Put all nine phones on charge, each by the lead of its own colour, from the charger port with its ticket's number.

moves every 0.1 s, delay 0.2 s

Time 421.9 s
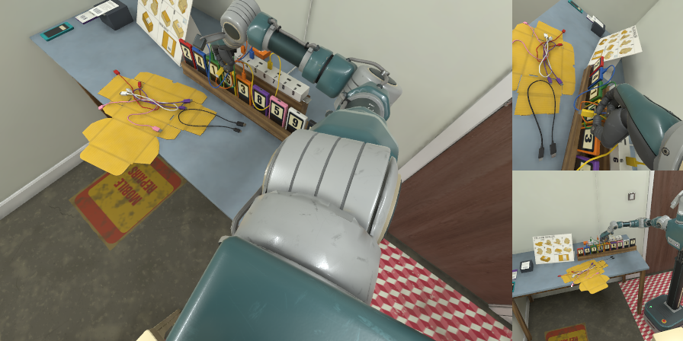C562 R476623408507600505447500585000t517537606i519552608m507545563r490542557l478541551e557586339 E437562

R499484505518509473500t502512494i503489493e464506513
R497485508517510474500t501510495i502490494e456520508
R497484512517512472500t502512494i503489493
R498482516517514472500t502514492i503487491
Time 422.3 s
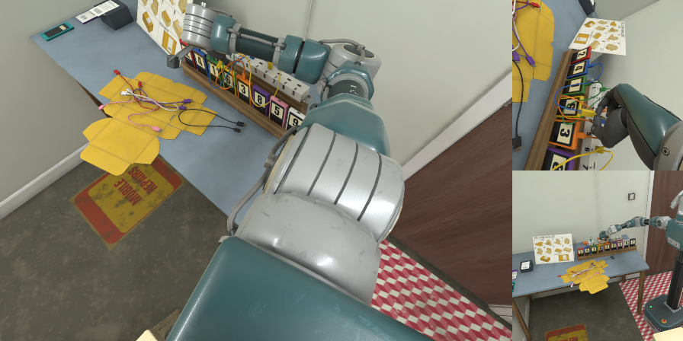C562 R477615411550582528458494591000t517538606i519551608m507545563r490543556l478542551e542582348 E437562

R498483518516516472500t502515491i503486490
R499484517513519475500t503517490i504484489
R499485515511521479500
R501492511509521485500
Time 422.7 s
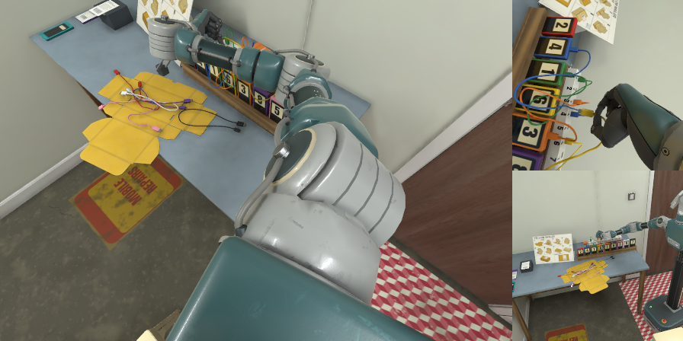C562 R478608418580553529474487596000t517538606i519551608m507545563r490543556l478542551e525586349 E437562

R503501508507520490500i504484488
R505509504504515495500i504485489
R506515501502508498500t502513493i503488492m500500499r500500499
R506513499501503499500t501510494i502490493
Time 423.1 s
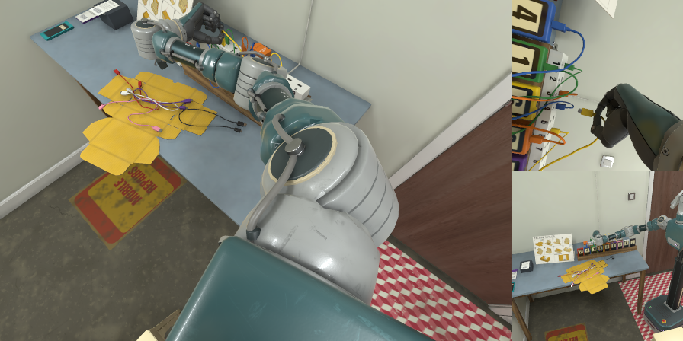C562 R479606422594534505502479598000t517538606i519551608m507545563r490543556l478542551e500587347 E437562

Rt501508496i502492495
hold
hold
R501509498498503502500
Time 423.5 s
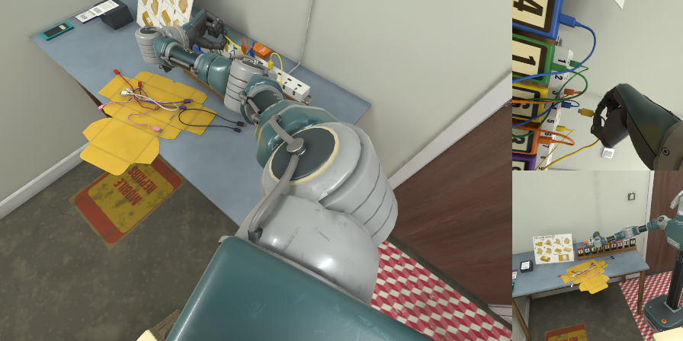C562 R480609422594533503505478597000t517538606i519551608m507545562r490543556l478542551e499588346 E437562

R501518498496506503500
R501524497496505502500
R500524497498503501500t501509495i502491494m500500501
R502522498499501501500i502492495
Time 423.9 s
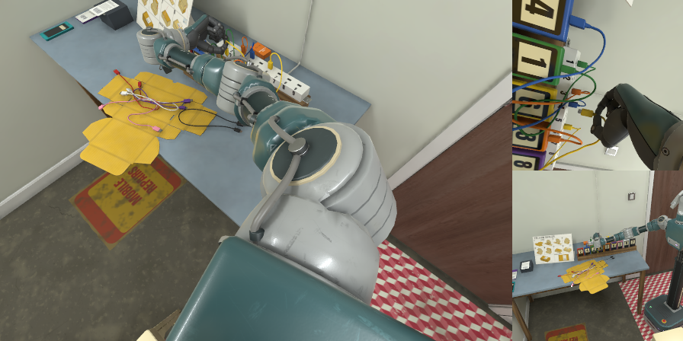C562 R480616422593535496511482598000t517538606i519551608m507545562r490543555l478542551e493588344 E437562

R501516498
R501508498
hold
R501499498i502491494
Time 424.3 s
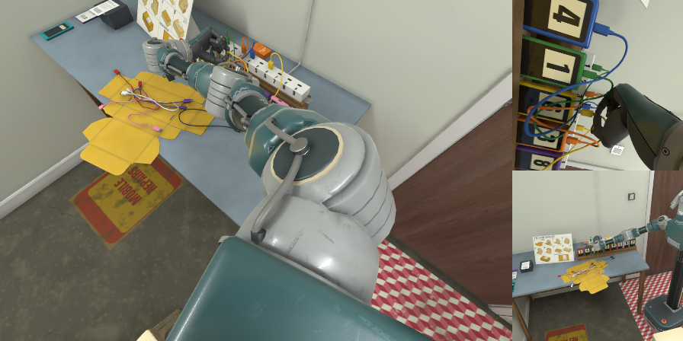C562 R480624422593536495512483598000t517538606i519551608m507545563r490543555l478542551e489588342 E437562

Ri502492495
hold
hold
R502498497
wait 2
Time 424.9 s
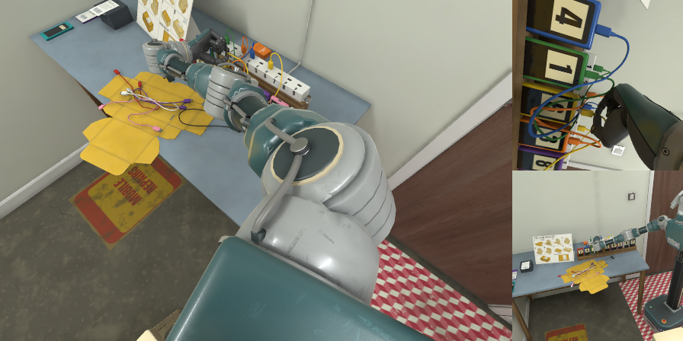C562 R480624422593536495512483598000t517538606i519551608m507545563r490543555l478542551e489589342 E437562

hold
R501499497501501497500
R500499497502501496500
R499500497502500497500
